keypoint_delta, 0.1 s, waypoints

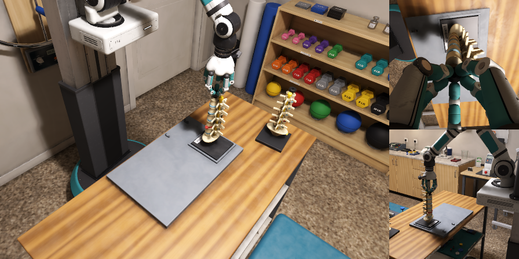R 134 613 887, 0 100 0, -15 0 -99, 17, tips 0 -15 144, 16 -6 144, 11 13 145, -9 14 144, -16 -5 144. Base. Camera 921, 6 68 73, 100 -8 0

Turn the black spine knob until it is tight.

R499503500505500485498500516t500504498i492503495m493493495r504493495l508503496 B500501500
